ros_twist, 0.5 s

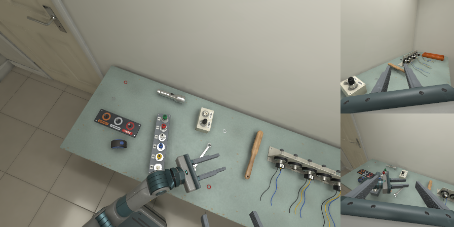R 549 -101 1169, 68 54 -50, 57 -82 -10, 128. L 707 -58 974, 76 -63 -16, -61 -77 16, 44. Base. Camera 537 110 1656, 32 15 -93, 55 -83 5

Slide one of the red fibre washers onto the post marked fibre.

right_twist: {linear: {x: 0.000, y: -0.001, z: 0.000}, angular: {x: 0.00, y: 0.00, z: 0.00}}
right_gripper: {position: 0.128}
left_twist: {linear: {x: -0.030, y: -0.039, z: -0.060}, angular: {x: 0.29, y: 0.21, z: 0.03}}
left_gripper: {position: 0.044}
cmd_vel: {linear: {x: 0.000, y: 0.000}, angular: {z: 0.000}}
